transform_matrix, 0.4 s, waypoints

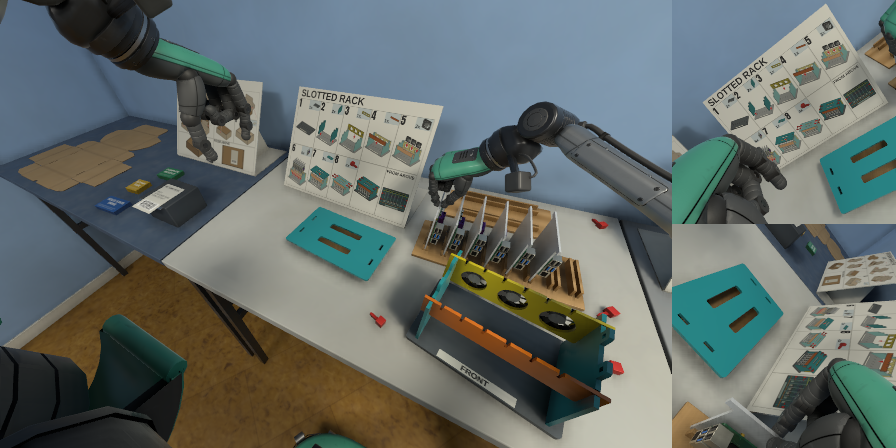R 614 60 927, 18 4 -98, -1 100 4, 0, tips 15 40 124, 16 54 126, 6 44 65, -9 41 57, -21 41 52. L 376 358 1125, -1 0 -100, -100 1 1, 36, tips 15 -12 125, 15 -82 125, 6 -44 74, -10 -40 66, -21 -39 59. Base. Head 28 37. Camera 136 41 1289, 62 37 -69, 46 -88 -6
right matrix: -0.984 -0.006 0.178 0.614 0.000 0.999 0.036 0.060 -0.178 0.036 -0.983 0.927; gripper: 0.000; thumb: 0.015 0.040 0.124; index: 0.016 0.054 0.126; middle: 0.006 0.044 0.065; ring: -0.009 0.041 0.057; little: -0.021 0.041 0.052
left matrix: -0.005 -1.000 -0.005 0.376 -1.000 0.005 -0.001 0.358 0.001 0.005 -1.000 1.125; gripper: 0.036; thumb: 0.015 -0.012 0.125; index: 0.015 -0.082 0.125; middle: 0.006 -0.044 0.074; ring: -0.010 -0.040 0.066; little: -0.021 -0.039 0.059
base: 0.000 0.000 0.000
head: 0.486 0.642

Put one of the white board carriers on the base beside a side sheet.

right matrix: -0.984 -0.011 0.179 0.614 -0.002 0.999 0.051 0.060 -0.179 0.049 -0.983 0.952; thumb: 0.016 0.051 0.120; index: 0.018 0.042 0.121; middle: 0.006 0.044 0.063; little: -0.021 0.041 0.051
left matrix: -0.005 -1.000 -0.005 0.375 -1.000 0.005 -0.001 0.359 0.001 0.005 -1.000 1.126; index: 0.015 -0.081 0.125; little: -0.021 -0.040 0.059
base: -0.001 0.000 0.001
